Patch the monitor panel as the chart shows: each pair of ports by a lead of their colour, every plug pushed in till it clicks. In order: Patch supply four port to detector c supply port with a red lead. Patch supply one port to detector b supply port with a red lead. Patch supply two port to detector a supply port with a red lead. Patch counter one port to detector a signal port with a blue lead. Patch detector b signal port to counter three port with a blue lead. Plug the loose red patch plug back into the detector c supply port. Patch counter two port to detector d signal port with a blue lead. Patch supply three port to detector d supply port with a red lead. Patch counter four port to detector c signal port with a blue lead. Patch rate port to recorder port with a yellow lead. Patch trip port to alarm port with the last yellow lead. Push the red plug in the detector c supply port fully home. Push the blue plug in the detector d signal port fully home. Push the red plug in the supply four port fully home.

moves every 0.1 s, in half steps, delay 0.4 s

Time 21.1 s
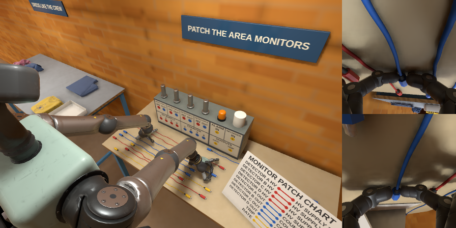C542 R540768400556582487535490593009t500482628i523599633m500509630r477596635e484659354 L425768486468582548421506439009t500519628i523395627m500492631r477408638e409660411

R497498496r500498501e515498495 L498500490t500479488r500501500e492496512
R496486499498500500500i500493505r500499500e537490492 L498492488m500528477r500502501e474484535
R490472500498492500500r500497501e561474491 L497478484497508505500r500505503e463468553
R484462489496486501500t500520486i500494504r500495503e573462487 L492466477497514507500t500479486i500509507m500529476r500506503e461456556
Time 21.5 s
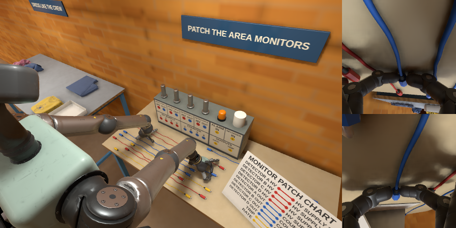C542 R540768401557582488535489593009t500482629i523596634m500508630r477590639e484659354 L426768486469582548421506439009t500519628i523396628m500493630r477410640e409660411

R481456471496484499500i500494503r500494503e579456478 L489458470499516506500t500478486i500509507
R477452459498482498500i500495503m500473478r500495503 L491454461500518502500i500507505m500530475r500504502
R474452454498482500500i500495503 L494452452500520500500t500481488m500527479r500505502
R476462431i500495503r500497501 L488458431500510500500r500505502
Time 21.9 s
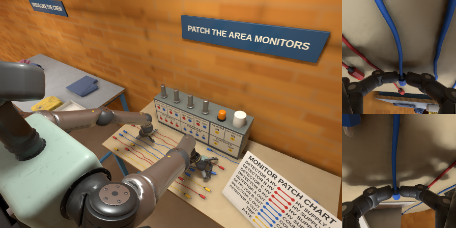C542 R539765402557582491530490595008t500482630i523590639m500508630r477586641e494657352 L427766485470582549419505442008t500518630i523402634m500492631r477413641e402655420

R477468403498502500500 L480464410500498500500t500480486m500530475e474486515
R478470386498510500500e552490446 L476466395502490498500t500479485m500531473e485498505
R476470384500512500500t500520485i500499500r500499500e542476462 L476466388502486498500e500498500
R476472384500512500500e532458486 L476468388502486498500e530486497
